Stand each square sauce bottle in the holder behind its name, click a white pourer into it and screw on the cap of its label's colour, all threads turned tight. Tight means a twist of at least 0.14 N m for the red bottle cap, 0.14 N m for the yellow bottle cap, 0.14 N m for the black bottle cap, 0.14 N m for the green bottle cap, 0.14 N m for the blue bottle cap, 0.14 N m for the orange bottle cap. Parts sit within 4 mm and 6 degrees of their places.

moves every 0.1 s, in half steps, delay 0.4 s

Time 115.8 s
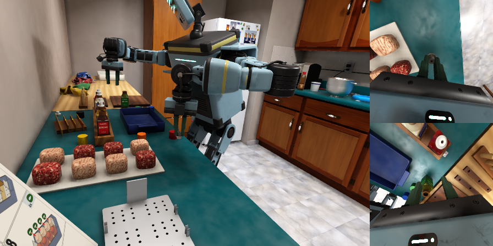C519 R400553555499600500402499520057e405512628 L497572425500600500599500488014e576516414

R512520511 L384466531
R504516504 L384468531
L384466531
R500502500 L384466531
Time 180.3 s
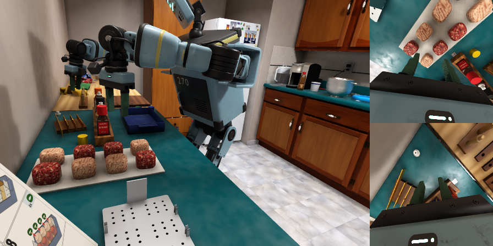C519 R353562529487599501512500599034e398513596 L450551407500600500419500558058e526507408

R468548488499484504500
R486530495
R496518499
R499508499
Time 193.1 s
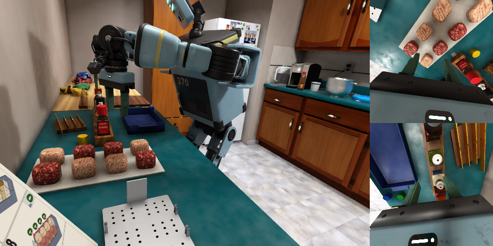C519 R400552516502600496414500449058e397509593 L450551407500600500419500558058e526507408

hold
hold
hold
B500503496
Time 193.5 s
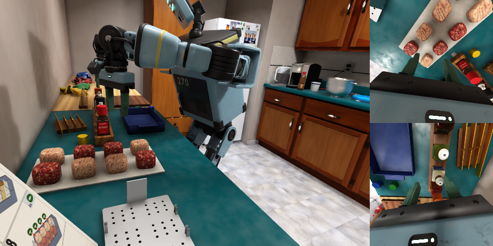C519 R399551519500600500423500436058e397509594 L450551407500600500419500558058e526507408

B500508489
B501513480
B501519472
B501524466
B502528460
B502531454
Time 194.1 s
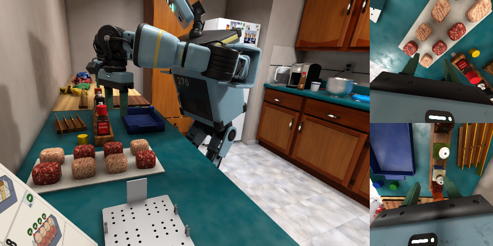C519 R400551520500600500422500437058e399509595 L448551408500600500419500559058e525507407

B503533450
B503535448
B503536447
B503536446
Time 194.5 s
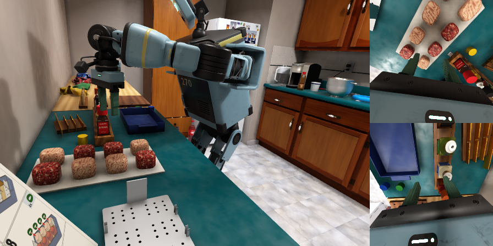C519 R404551525500600500416500445058e410509600 L441551408500600500426500567058e518507400

B503536447
R499500501501500499500 B502534450
B502531454
B502528458
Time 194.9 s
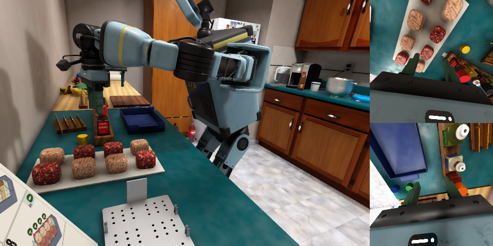C519 R411551532500600500409500459058e429509605 L430551411500600500437500578058e504507391

B502524464
B501520471
R500502500 B501515479
B500509487
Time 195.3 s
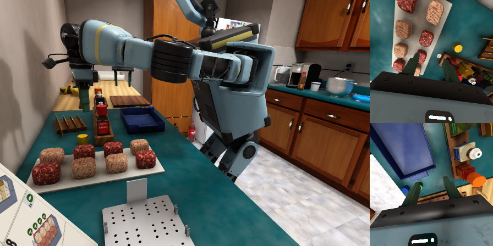C519 R419551537500600500404500473058e448509607 L420551415500600500449500586058e490507384

hold
hold
hold
hold
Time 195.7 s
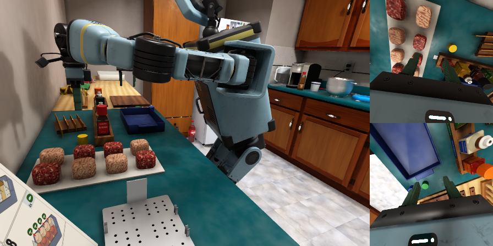C519 R424551540500600500402500482058e459509606 L414551418500600500457500590058e481507381

hold
R503510511500496500500 L495510509
R507522528500486500500 L490522523
R513540552500466500500 L481542545500502500500
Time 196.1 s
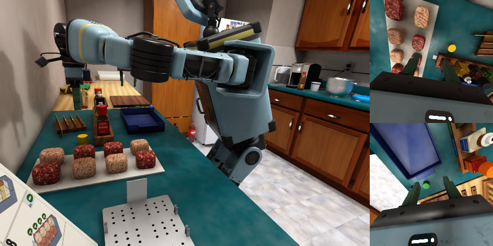C519 R425551541500600500402500483058e460509606 L413551419500600500458500591058e480507381

R518552567500444500500 L472558561
R521562575501432499500 L470570570500502500500
R520566577501430499500 L468574568500502500500
R518572570501436499500 L472578558500502500500
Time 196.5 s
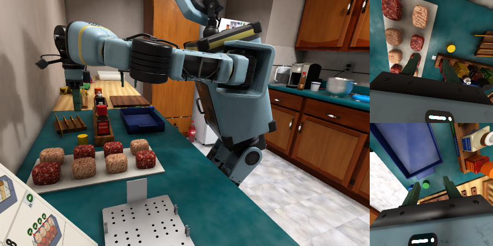C519 R426554543500600500402500478058e462510609 L412553420500600500458500591058e479508382

R516574557500446500500 L477576547e481532548
R510564533500468500500 L487564529e492524530
R505548512 L496546510
R500530503 L499526499
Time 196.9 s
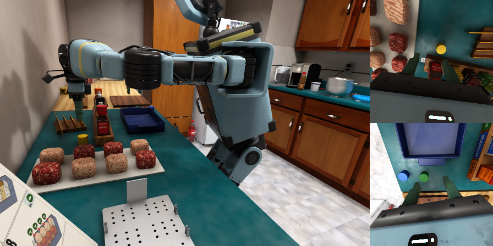C519 R430566558500600500422500437058e474515620 L406567434500600500460500591058e472515394

R500518500 L500518500
L499506501
R500502500
hold
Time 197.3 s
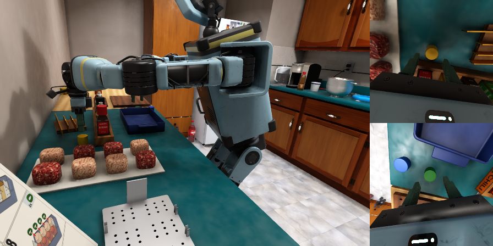C519 R432578566500600500440500420058e481518625 L403580441500600500460500592058e469520401

hold
hold
hold
R501518501500502500500
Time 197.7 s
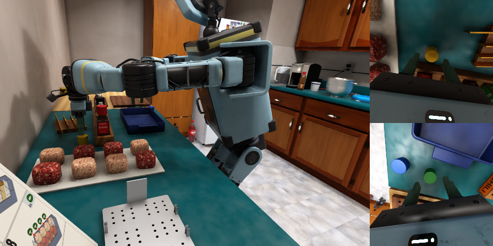C519 R432582567500600500440500420058e481519625 L403583441500600500460500592058e469522402

R504536501500504500500
R506546503
R501546501
R500534500
R500516500500500500474
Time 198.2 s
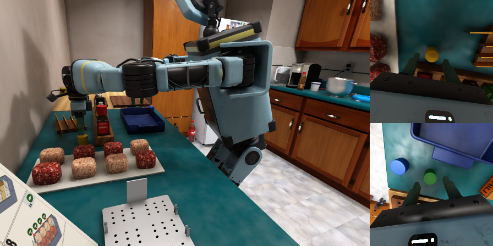C519 R432584567500600500439500421058e481519625 L403583441500600500460500592058e469522402

R500506500500498500500e497494500
R500502500500496500500
R500500500500496500500
R500498500
